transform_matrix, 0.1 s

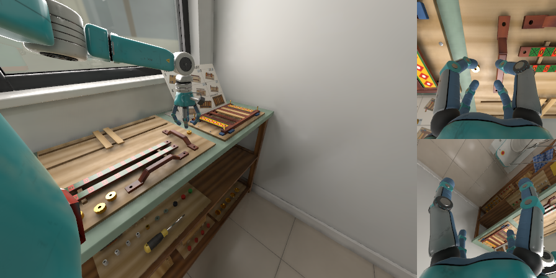R 442 -61 395, 0 0 -100, 0 100 0, 126, tips 0 -73 123, 72 0 123, 0 72 123, -72 0 123. L 472 477 86, 0 0 -100, -70 -71 0, 46, tips 0 29 123, 30 0 123, 0 -30 124, -30 0 123. Base. Head 42 32. Camera 141 60 331, 63 57 -53, 67 -74 0
right matrix: -1.000 0.000 0.000 0.442 0.000 1.000 0.000 -0.061 0.000 0.000 -1.000 0.395; gripper: 0.126; thumb: 0.000 -0.073 0.123; index: 0.072 0.000 0.123; middle: 0.000 0.072 0.123; ring: -0.072 0.000 0.123
left matrix: 0.710 -0.704 -0.005 0.472 -0.704 -0.710 0.002 0.477 -0.005 0.002 -1.000 0.086; gripper: 0.046; thumb: 0.000 0.029 0.123; index: 0.030 0.000 0.123; middle: 0.000 -0.030 0.124; ring: -0.030 0.000 0.123
base: 0.000 0.000 0.000
head: 0.731 0.556

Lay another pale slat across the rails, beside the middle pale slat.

right matrix: -1.000 0.000 -0.001 0.444 0.000 1.000 0.000 -0.061 0.001 0.000 -1.000 0.394
left matrix: 0.710 -0.704 -0.007 0.473 -0.704 -0.710 0.002 0.477 -0.007 0.003 -1.000 0.086; thumb: 0.000 0.029 0.124; index: 0.029 0.000 0.123
base: -0.030 0.000 0.000
head: 0.730 0.556
